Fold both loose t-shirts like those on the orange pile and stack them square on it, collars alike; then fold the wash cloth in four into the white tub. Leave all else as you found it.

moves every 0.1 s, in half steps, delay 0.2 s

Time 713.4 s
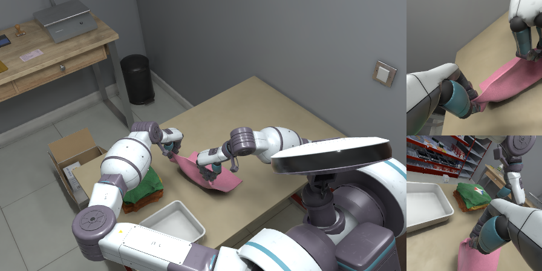C545 R490790483495600502405495532000t520547653i525565655m505562654e618787504 L454789516489599510435500424000t522454654i530436655m506439654e418721383

hold
hold
hold
hold
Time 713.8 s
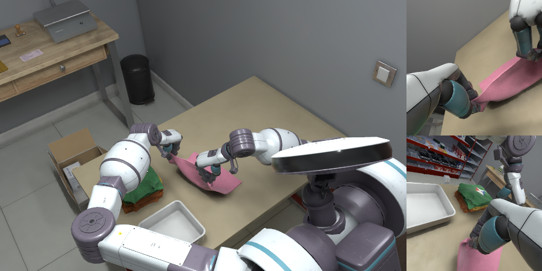C545 R490790483495600501405495531000t520547653i525565655m505562654e618787504 L454789516489599510435500424000t522454654i530436655m506439654e418721383

hold
R505502503 L508502507
R512504507501498498500 L513504513499500502500
R521508512501496498500 L522508518498502503500e510494527
R523508516500496500500 L525508521496502502500e512492530
R525512517499496502500 L528510523496502502500e515496534
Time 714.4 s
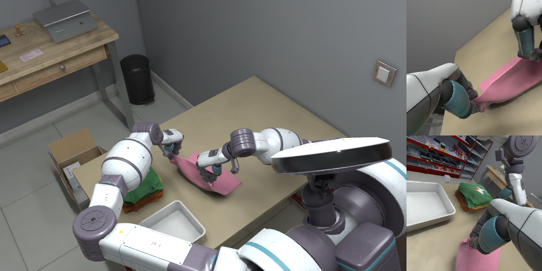C545 R492791484496600502405495530000t520547653i525565655m505562654e621786504 L456790518488599509435499424000t522454654i530436655m506439654e419721386

R525512517500496500500 L527512525496504502500e516500535
R526514520500496500500 L525516524
R525514521500494500500 L524516526496502502500
R525518521498494499500 L523518525495500504500
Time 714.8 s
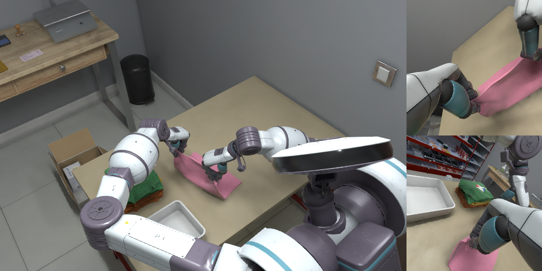C545 R498793488495600502404495528000t520547653i525565655m505562654e629785504 L462793523487599507433496425000t522454654i530436655m506439654e422721393

R525520521500494500500 L523518528497500505500
R524520523500496500500 L523520528497500505500
R524522523500496500500 L520522526495500504500
R522522522500494500500 L520522526e522500538
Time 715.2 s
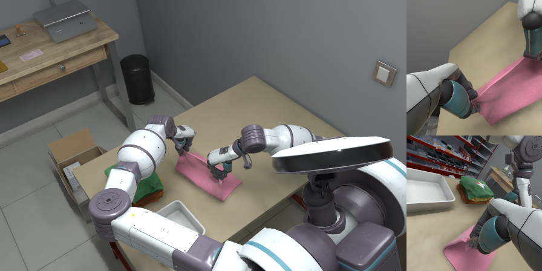C545 R503798492495600501403495524000t520547653i525565655m505562654e638783503 L466797528484599504434492426000t522454654i530436655m506439654e426722401

R522524522500494500500 L518526525496500502500
R520524521498494499500 L518524525495500504500
R518526520498494499500 L516526524494500503500
R518528517500494500500 L516528524494500503500
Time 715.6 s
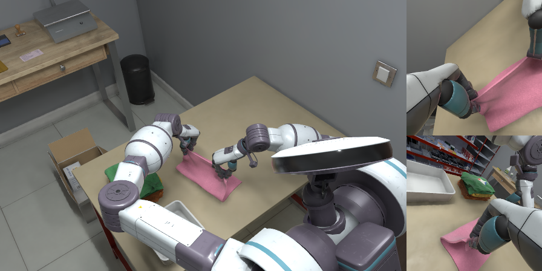C545 R507802497496600501402495520000t520547653i525565655m505562654e645781502 L470802533482598501434488426000t522454654i530436655m506439654e431723408

R516530516501494498500 L516530521492500502500
R516528516499494497500 L515528518493500500500
R512526514498494499500 L511526516495500501500
R512524512500494500500 L511524513495500501500
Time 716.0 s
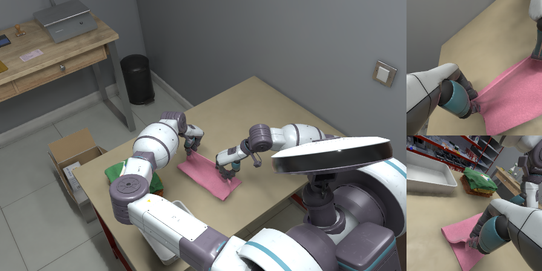C545 R511809501497600500401497515000t520547653i525565655m505562654e650780501 L473808537481598495434483427000t522454654i530436655m506439654e437726416

R509518508 L507520511
R505510503500498500500
R502504501 L502504501499500502500
L498498499
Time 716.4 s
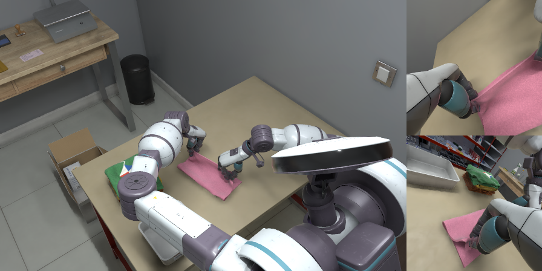C545 R513812502497600500401497512000t520547653i525565655m505562654e653779501 L475812539480598492434481427000t522454654i530436655m506439654e440729419

L500500500
R498500499 L498498499
R497494498 L498494496503500499500
R494488494500502500500 L494486494e488486488
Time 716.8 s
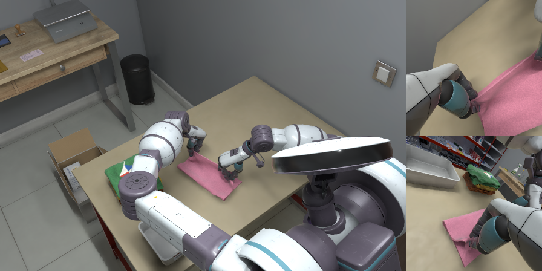C545 R513812502497600500401497512000t520547653i525565655m505562654e653779501 L475811539479598492434480427000t522454654i530436655m506439654e441728420

R492482490 L492482490504500498500
R491480488500504500500 L491478488504500498500
R488476488 L489478484505500499500
R486476485500504500500 L487476483505500499500
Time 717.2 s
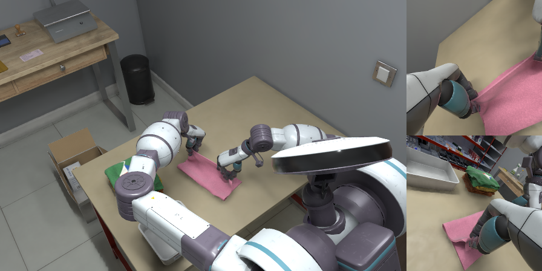C545 R511809500496600500401496514000t520547653i525565655m505562654e651780501 L473808537481598495434483427000t522454654i530436655m506439654e438726416

R484474484502504501500 L483476481505500499500
R483474481502504501500 L483474481505500499500
R483474481500506500500 L483472478506500497500
R482476480500506500500 L482474475506500497500e474486461
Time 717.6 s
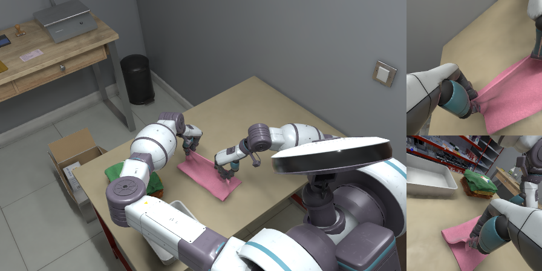C545 R507803497496600501402496517000t520547653i525565655m505562654e646781502 L470802533481598499434487426000t522454654i530436655m506439654e433724410

R479476481 L482476475506500497500
R480476479500504500500 L481476477505502499500
R479476476499504502500 L479476476504502498500
R476476477500504500500 L478474473502500497500
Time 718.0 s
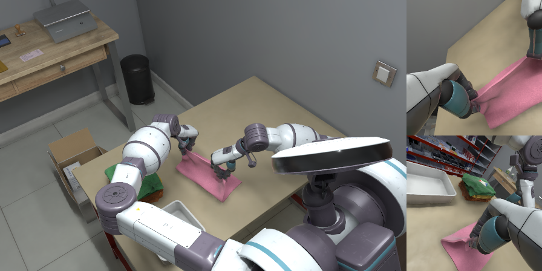C545 R504799493496600501402495520000t520547653i525565655m505562654e639783503 L467798529483598504433491426000t522454654i530436655m506439654e427722402

R476478477500504500500 L477478472502498497500
R476482474 L477482472502500497500
R474490473500504500500 L475490471504500498500e482498464
R473496470500504500500 L474496469504500498500e482498464
